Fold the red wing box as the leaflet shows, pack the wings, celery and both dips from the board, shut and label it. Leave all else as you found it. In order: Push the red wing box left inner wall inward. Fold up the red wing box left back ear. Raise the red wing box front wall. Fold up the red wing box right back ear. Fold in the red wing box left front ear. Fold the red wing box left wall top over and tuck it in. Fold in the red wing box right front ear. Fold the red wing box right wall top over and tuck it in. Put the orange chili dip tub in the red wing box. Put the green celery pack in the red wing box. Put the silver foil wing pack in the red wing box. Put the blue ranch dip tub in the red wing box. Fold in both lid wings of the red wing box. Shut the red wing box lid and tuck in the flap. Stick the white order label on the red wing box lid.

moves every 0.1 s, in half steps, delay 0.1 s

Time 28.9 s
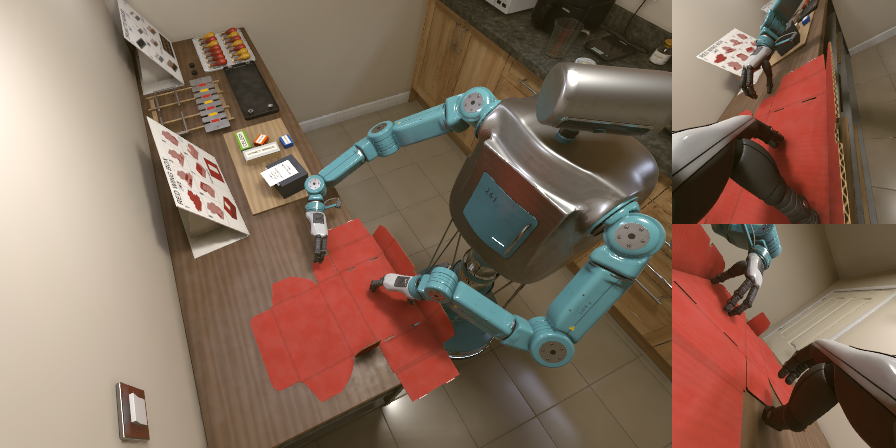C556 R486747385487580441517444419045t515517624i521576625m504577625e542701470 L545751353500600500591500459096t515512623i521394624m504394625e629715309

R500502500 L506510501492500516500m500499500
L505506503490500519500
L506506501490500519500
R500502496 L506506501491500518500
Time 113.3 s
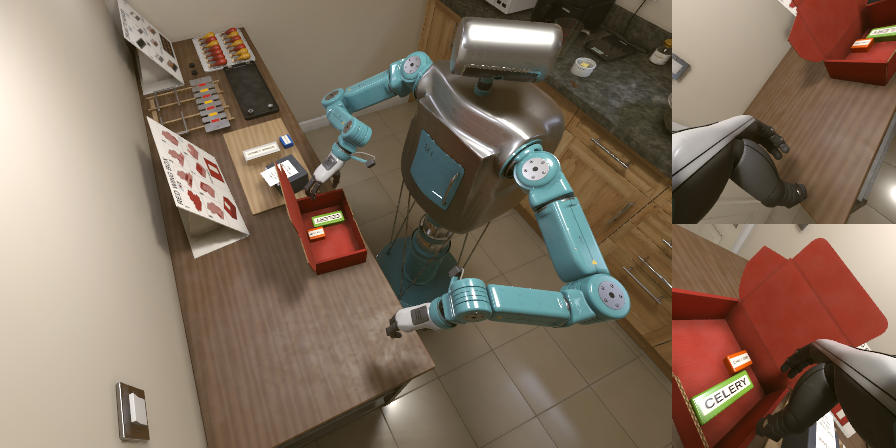C556 R491720431487599506416492447072t515503624i521590625m504591625e503699509 L548713315514599501599486507050t515485624i521420625m504421625e636674318

R494498506496548498500e473460470
R494498506496548498500e440390481
R488498514496554498500e439364479
R487498516496560495500e457378470
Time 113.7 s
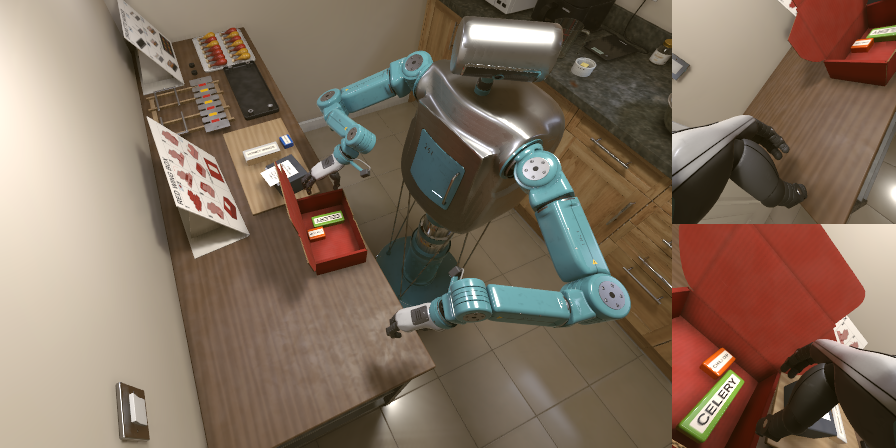C556 R490720432491599507402492482072t515503624i521590625m504591625e497690502 L548713315514599501599486507050t515485624i521420625m504421625e636674318

R489496517494566494500e474392459
R489494517493572496500e485412460
R487494516495574497500e493434462
R485496519495572497500e498450470
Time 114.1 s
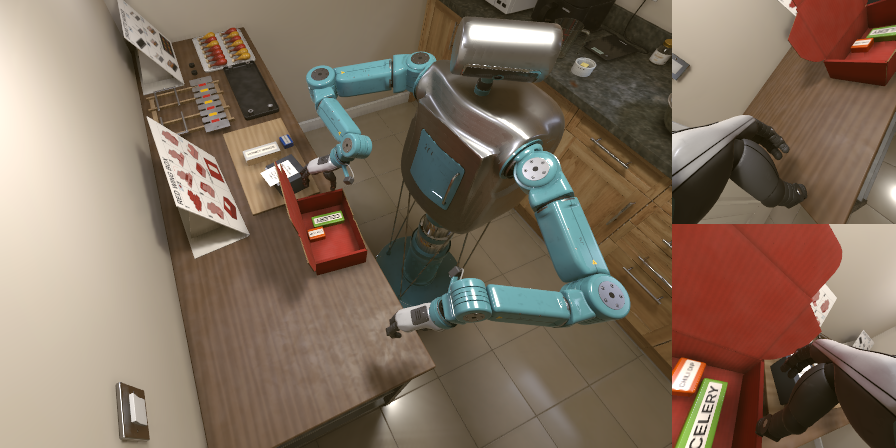C556 R487719436497600505405495530072t515503624i521590625m504591625e490667495 L548713315514599501599486507050t515485624i521420625m504421625e636674318

R476496528495570497500e499454488
R464498542495562497500e500452513
R444500563496542498500e501448541
R430500576498524499500e504446556
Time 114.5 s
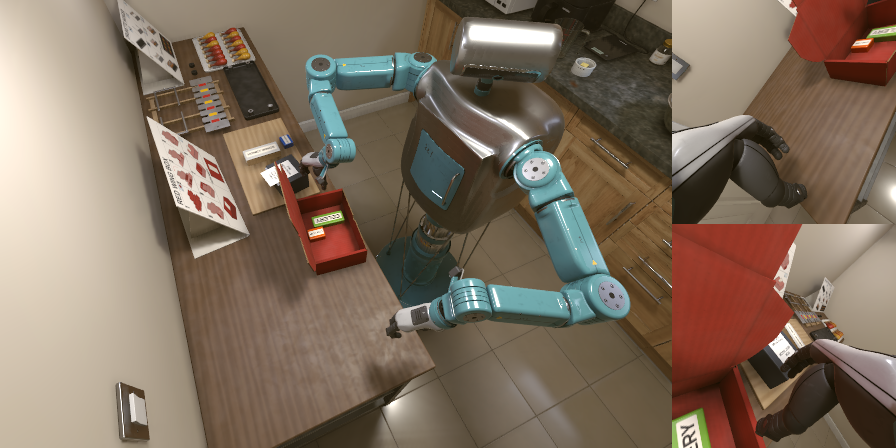C556 R482719442501600502431499573072t515503624i521590625m504591625e490656492 L548713315514599501599486507050t515485624i521420625m504421625e636674318

R423500581500514500500e506460565
R424500582499510502500
R425502580499510502500
R424502579499512502500
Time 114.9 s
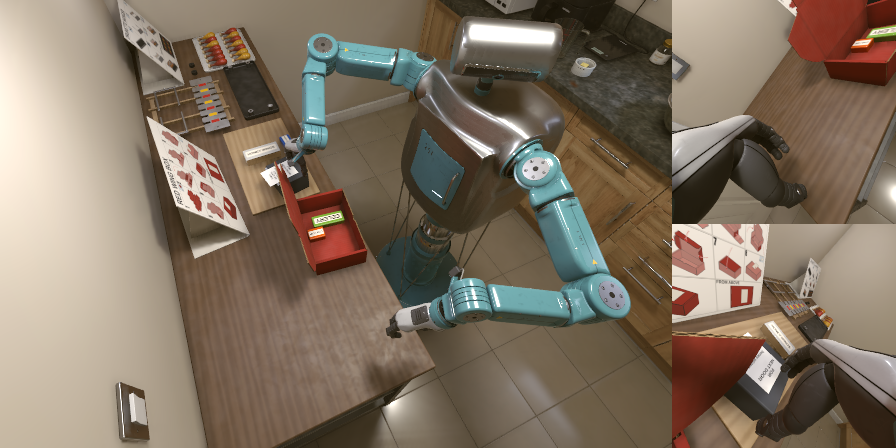C556 R466719459501600501442500582072t515503624i521590625m504591625e491649506 L548713315514599501599486507050t515485624i521420625m504421625e636674318

R424502582502512501500
R424502582502510501500e509502539
R425500580499510502500e508502532
R424498579499512502500e509508530
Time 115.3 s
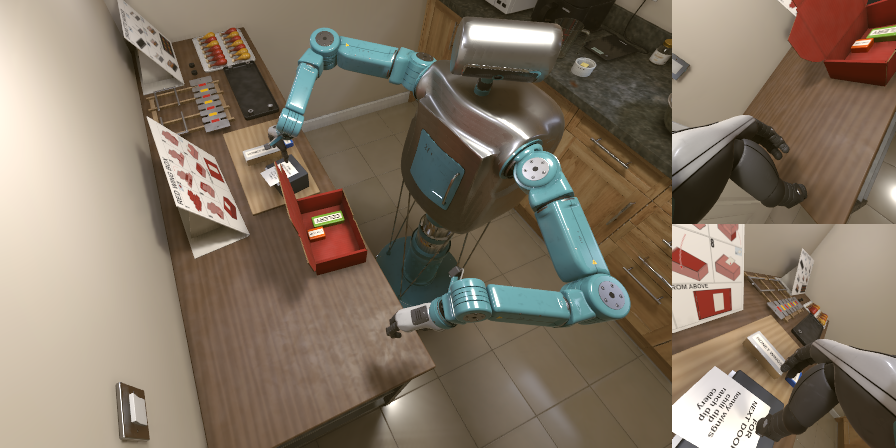C556 R450719476501600501449500586072t515503624i521590625m504591625e493650516 L548713315514599501599486507050t515485624i521420625m504421625e636674318

R424500582499512502500
R427512577501510503500
R435528567501510503500
R451546549
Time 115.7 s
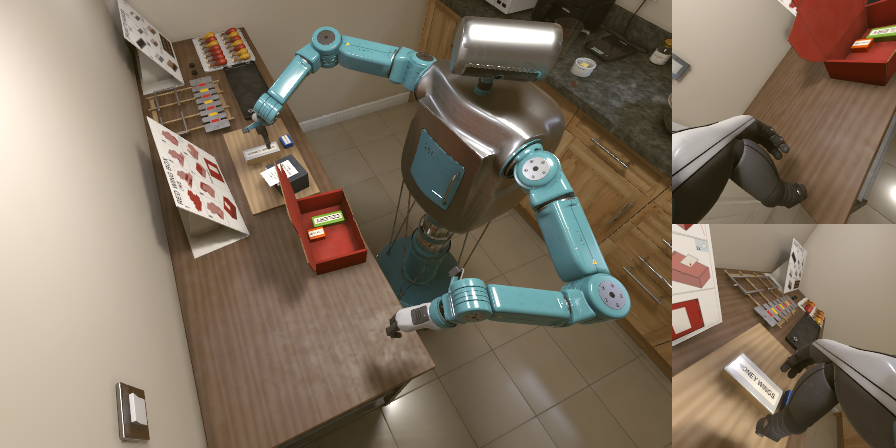C556 R433720493501600500457500590072t515503624i521590625m504591625e494653521 L548713315514599501599486507050t515485624i521420625m504421625e636674318

R475560525499504502500
R493556505
R501532498
hold
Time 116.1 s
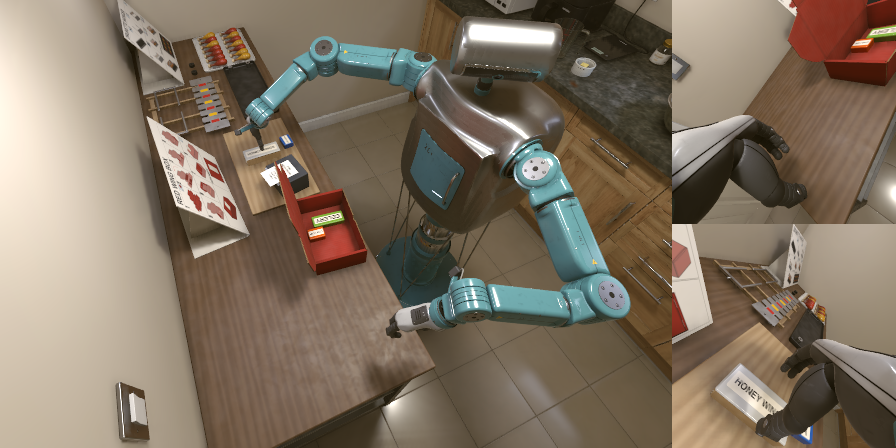C556 R427731500500600500460501592072t515503624i521590625m504591625e493659518 L548713315514599501599486507050t515485624i521420625m504421625e636674318

hold
hold
R500524500
R501548503e496516486
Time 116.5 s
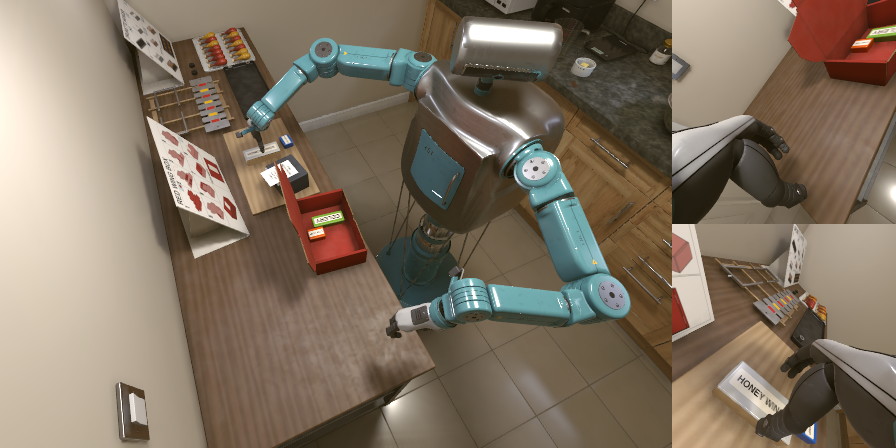C556 R427732500500600500460500592072t515503624i521590625m504591625e493660518 L548713315514599501599486507050t515485624i521420625m504421625e636674318

R501554503
R500544500500502500500
R501534498
R500528500
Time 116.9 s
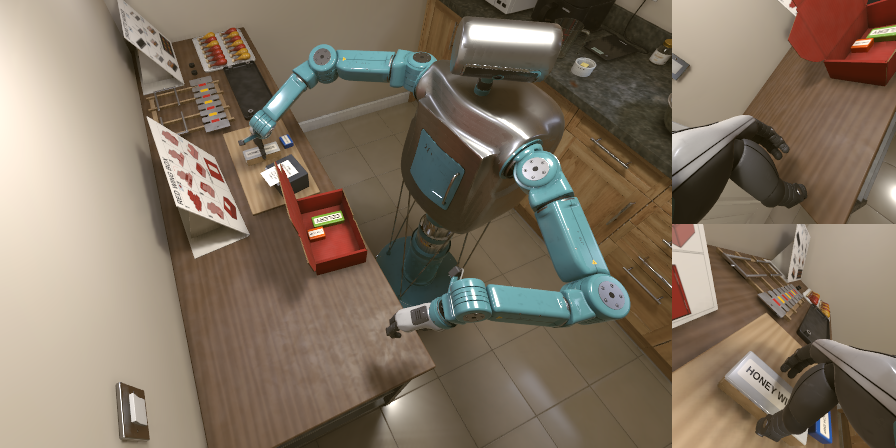C556 R427742500500600500461500592072t515503624i521590625m504591625e492664515 L548713315514599501599486507050t515485624i521420625m504421625e636674318

R500516500
hold
hold
Rt500503500i500497500m500497500
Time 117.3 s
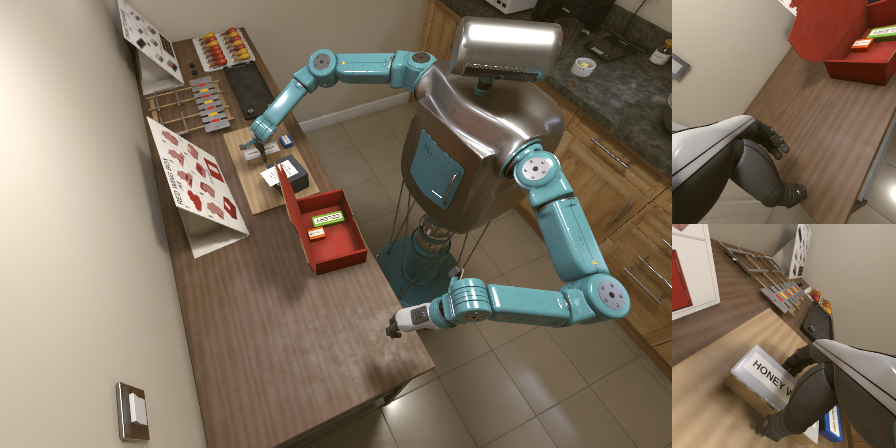C556 R427746500500600500461500592072t515503624i521590625m504591625e492666514 L548713315514599501599486507050t515485624i521420625m504421625e636674318

Rt500508500i500491500m500492500
Rt500512500i500488500m500488500
Rt500511500i500490500m500489500
Rt500503500i500498500m500499500
Rt500506500i499497500
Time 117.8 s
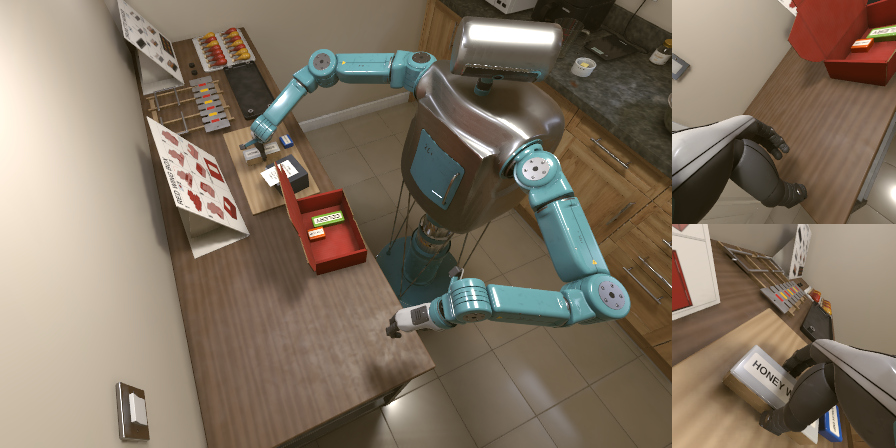C556 R427746500500600500461500592054t515511625i522581625m504581625e492666514 L548713315514599501599486507050t515485624i521420625m504421625e636674318

R500496500t500510499i499496499m500500499
R500480500m500498499
R500458500t501510499i500492499m500495499
R500446500t501510499i500491500
R500448500m500495500
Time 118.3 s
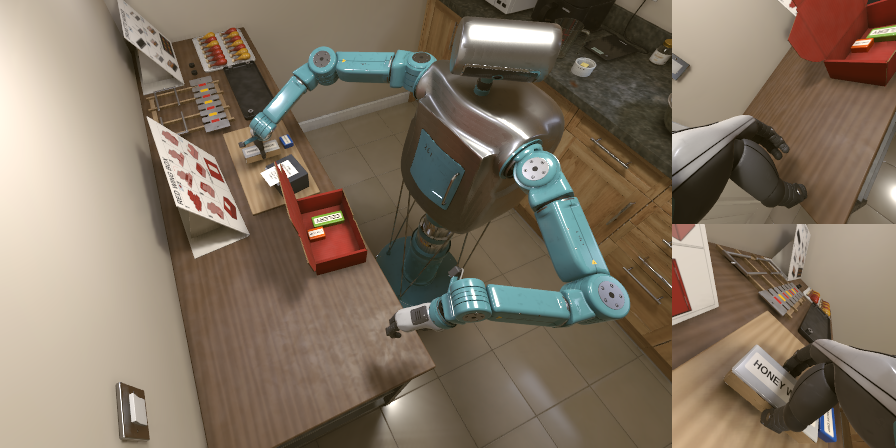C556 R427742500500600500461500592053t515513624i521581625m504582625e492664515 L548713315514599501599486507050t515485624i521420625m504421625e636674318

R500468500
hold
hold
hold
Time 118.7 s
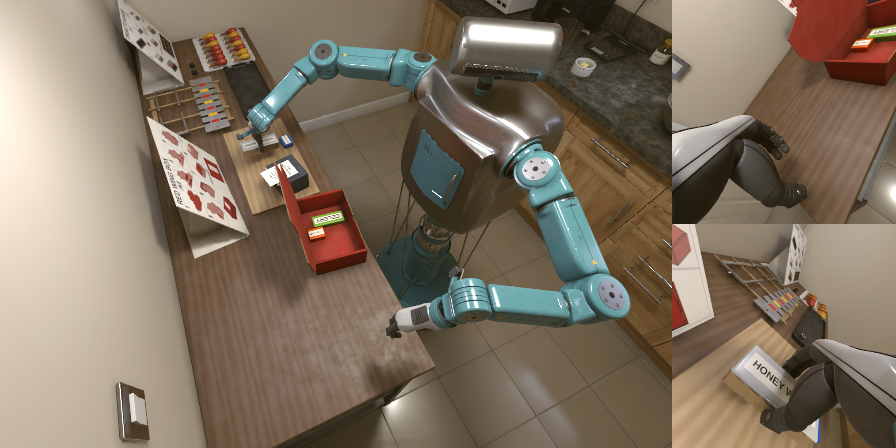C556 R427735500500600500461500592052t515513624i521580626m504581625e493661518 L548713315514599501599486507050t515485624i521420625m504421625e636674318

R504464502500476500500
R510434507500450500500e524458570
R519444515500436500500e539462589
R526476519500432500500
